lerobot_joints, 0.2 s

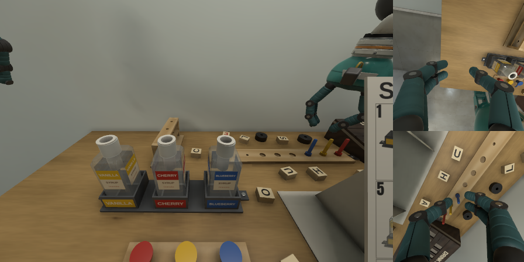R joints 95 77 -96 97 100 -64 -1, 497 -328 138, 6 5 -100, 79 60 8, 22, tips 0 -20 145, 12 19 146, -12 19 147. L joints 99 90 -82 105 -75 86 -50, 440 367 258, 0 0 -100, 8 -100 0, 40, tips 0 29 145, 12 -28 147, -12 -28 146. Torso joints 470. Base. Head 0 30. Camera 198 0 286, 87 0 -50, 0 -100 0
{"right_j1.pos": 95.2, "right_j2.pos": 77.1, "right_j3.pos": -96.1, "right_j4.pos": 96.5, "right_j5.pos": 99.9, "right_j6.pos": -64.0, "right_j7.pos": -0.8, "right_grip.pos": 18, "right_thumb_x.pos": 0.0, "right_thumb_y.pos": -20.1, "right_thumb_z.pos": 145.4, "right_index_x.pos": 11.5, "right_index_y.pos": 19.3, "right_index_z.pos": 146.5, "right_middle_x.pos": -11.5, "right_middle_y.pos": 19.5, "right_middle_z.pos": 146.7, "left_j1.pos": 98.6, "left_j2.pos": 90.0, "left_j3.pos": -82.2, "left_j4.pos": 104.6, "left_j5.pos": -75.5, "left_j6.pos": 85.7, "left_j7.pos": -50.2, "left_grip.pos": 32, "left_thumb_x.pos": 0.0, "left_thumb_y.pos": 29.1, "left_thumb_z.pos": 145.4, "left_index_x.pos": 11.5, "left_index_y.pos": -28.0, "left_index_z.pos": 146.7, "left_middle_x.pos": -11.5, "left_middle_y.pos": -28.1, "left_middle_z.pos": 146.5, "t1.pos": 470.0, "forward.pos": 0.0, "left.pos": 0.0, "turn_left.pos": 0.0, "pan.pos": 0.0, "tilt.pos": 29.8}

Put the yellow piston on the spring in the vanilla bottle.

{"right_j1.pos": 91.3, "right_j2.pos": 77.1, "right_j3.pos": -94.6, "right_j4.pos": 87.3, "right_j5.pos": 102.4, "right_j6.pos": -64.0, "right_j7.pos": -15.6, "right_grip.pos": 18, "right_thumb_x.pos": 0.0, "right_thumb_y.pos": -19.7, "right_thumb_z.pos": 145.3, "right_index_x.pos": 11.5, "right_index_y.pos": 18.8, "right_index_z.pos": 146.4, "right_middle_x.pos": -11.5, "right_middle_y.pos": 19.1, "right_middle_z.pos": 146.6, "left_j1.pos": 98.7, "left_j2.pos": 90.1, "left_j3.pos": -82.1, "left_j4.pos": 104.7, "left_j5.pos": -75.5, "left_j6.pos": 85.8, "left_j7.pos": -50.2, "left_grip.pos": 32, "left_thumb_x.pos": 0.0, "left_thumb_y.pos": 29.2, "left_thumb_z.pos": 145.3, "left_index_x.pos": 11.5, "left_index_y.pos": -28.3, "left_index_z.pos": 146.8, "left_middle_x.pos": -11.5, "left_middle_y.pos": -28.7, "left_middle_z.pos": 146.4, "t1.pos": 469.9, "forward.pos": 0.0, "left.pos": 0.0, "turn_left.pos": 0.0, "pan.pos": -0.1, "tilt.pos": 29.8}
